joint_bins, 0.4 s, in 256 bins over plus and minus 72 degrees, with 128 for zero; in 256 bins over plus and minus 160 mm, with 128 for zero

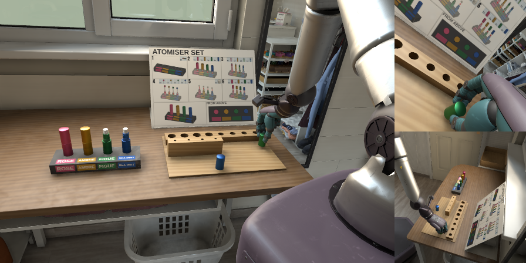R joints 25 53 -10 102 -44 -20 39, 540 -263 51, 4 -1 -100, 94 -34 5, 17, tips 15 30 124, 24 62 125, 6 62 125, -9 40 62, -21 40 56. Torso joints 678. Camera -31 339 479, 76 -45 -47, -48 -87 7

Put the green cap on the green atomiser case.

113 116 129 136 135 136 127 6 128 128 128 128 128 128 128 128 128 127 129 125 128 129 125 128
